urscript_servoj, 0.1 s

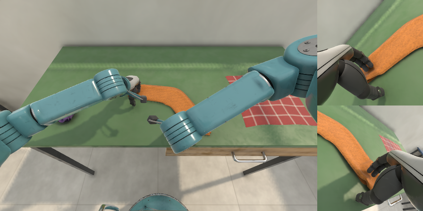R joints 98 15 -115 127 56 -110 157, 393 -112 828, 5 -4 -100, 74 -67 7, 56, tips 15 11 125, 21 82 125, 4 82 126. L joints 62 31 -67 109 24 -80 61, 544 97 827, 7 -1 -100, -99 13 -7, 55, tips 15 -11 125, 21 -82 125, 4 -82 125. Torso joints 242. Base. Head 0 54. Camera 168 0 1286, 58 0 -81, 0 -100 0
servoj([1.7028, 0.2600, -2.0053, 2.2135, 0.9765, -1.9123, 2.7472]) # right
rq_move(107) # right
set_thumb([0.015, 0.011, 0.125]) # right
set_index([0.021, 0.082, 0.125]) # right
set_middle([0.004, 0.082, 0.126]) # right
servoj([1.0749, 0.5455, -1.1636, 1.9068, 0.4118, -1.3949, 1.0583]) # left
rq_move(108) # left
set_thumb([0.015, -0.011, 0.125]) # left
set_index([0.021, -0.082, 0.125]) # left
set_middle([0.004, -0.082, 0.125]) # left
set_torso([0.242])
set_base([0.000, 0.000, 0.0000])
set_head([-0.0003, 0.9479])

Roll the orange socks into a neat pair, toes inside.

servoj([1.7451, 0.2124, -2.0091, 2.2449, 1.0374, -1.9128, 2.7988]) # right
set_index([0.021, 0.083, 0.126]) # right
servoj([1.0746, 0.5782, -1.1535, 1.9924, 0.4265, -1.4484, 1.0766]) # left
rq_move(109) # left
set_thumb([0.015, -0.012, 0.125]) # left
set_base([0.000, 0.000, -0.0001])
